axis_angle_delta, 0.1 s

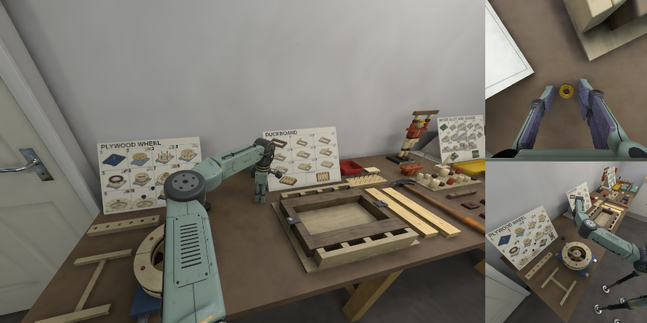R 805 -230 19, 0 0 -100, -89 46 0, 42. Base. Camera 245 -19 534, 85 -19 -49, -21 -98 0

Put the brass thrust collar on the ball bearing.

position: 0.0 0.0 0.1; rotation: -0.60 -0.80 -0.01 0.1; gripper: 1.3
base: 0.0 0.0 0.0
